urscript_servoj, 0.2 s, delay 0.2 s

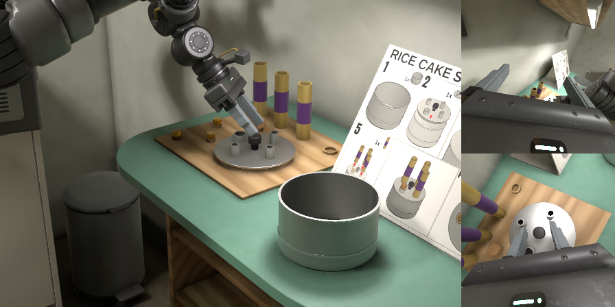R joints 109 -13 -128 97 -77 -11 51, 567 -77 79, 52 -35 -78, -55 -84 0, 45. L joints 54 56 -27 137 -44 -25 -82, 539 193 361, 75 -66 -7, -66 -75 -3, 110. Torso joints 693. Camera 54 -1461 734, 28 85 -44, 95 -32 -1
servoj([1.8938, -0.2208, -2.2370, 1.6925, -1.3354, -0.1988, 0.8941]) # right
rq_move(150) # right
servoj([0.9362, 0.9802, -0.4704, 2.3847, -0.7685, -0.4368, -1.4229]) # left
rq_move(0) # left
set_torso([0.693])

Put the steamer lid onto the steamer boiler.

servoj([1.8909, -0.2308, -2.2341, 1.6844, -1.3393, -0.1951, 0.8964]) # right
rq_move(149) # right
servoj([0.9355, 0.9806, -0.4699, 2.3846, -0.7677, -0.4360, -1.4234]) # left
